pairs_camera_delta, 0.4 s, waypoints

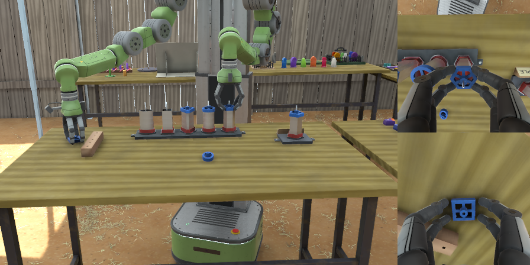R -477 19 1466, 2 95 31, -51 -25 82, 56, tips 18 -36 147, 18 36 147, -18 36 147, -18 -35 146. L 119 -104 1495, 2 95 31, 100 -2 -1, 27, tips 19 21 146, 18 -22 146, -18 -22 146, -18 22 146. Base. Camera 478, -2 -95 -31

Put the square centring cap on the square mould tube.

R: position x=+0 y=+0 z=+0 grip=+1 thumb thumb_x=+0 thumb_y=+0 thumb_z=+0 index index_x=+0 index_y=+0 index_z=+0 middle middle_x=+0 middle_y=+0 middle_z=+0 ring ring_x=+0 ring_y=+0 ring_z=+0 | L: position x=+0 y=+5 z=+1 rotation rx=+0.0 ry=+0.0 rz=+0.1 grip=-15 thumb thumb_x=-1 thumb_y=-22 thumb_z=-9 index index_x=+1 index_y=+31 index_z=-14 middle middle_x=+1 middle_y=+31 middle_z=-14 ring ring_x=+1 ring_y=-30 ring_z=-13 | base forward=+0 left=+0 turn_left=+0.0
